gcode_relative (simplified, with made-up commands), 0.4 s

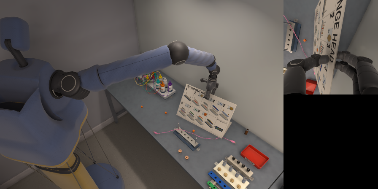R 579 -987 241, -1 1 -100, 92 -38 -1, 4, tips 0 -15 158, 15 12 160, -15 10 160. Base. Camera -585 -845 1402, 67 24 -70, 23 -97 -10

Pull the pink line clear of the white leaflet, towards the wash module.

G91 G1 X-1.0 Y22.0 Z0.1 A-0.3 B0.0 C7.1 S0.0
